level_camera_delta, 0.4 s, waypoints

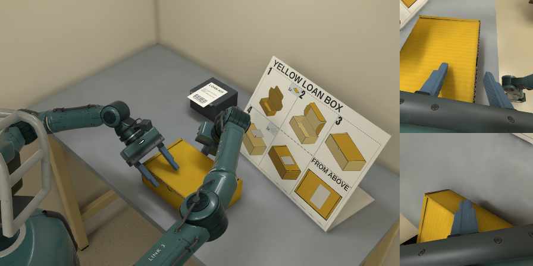R 16 940 955, -36 86 36, 90 42 -13, 0. L -92 920 847, 63 61 -49, -70 18 -69, 62. Base. Camera 1006, 0 67 74, 100 0 0

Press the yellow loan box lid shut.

R501500500500500500501 L500506500500500500499 B500500500
